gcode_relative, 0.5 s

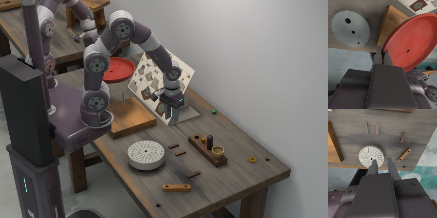R 302 -368 242, 1 0 -100, 0 -100 0, 30. L 386 205 263, -4 -36 -93, -7 -93 36, 9. Base. Camera -929 -1515 1395, 60 58 -55, 70 -72 0

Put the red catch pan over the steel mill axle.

T1 G91 G1 X0.4 Y-0.7 Z-0.3
T2 G91 G1 X15.6 Y-74.0 Z-52.8 A0.1 B-0.1 C-8.6 S0.0
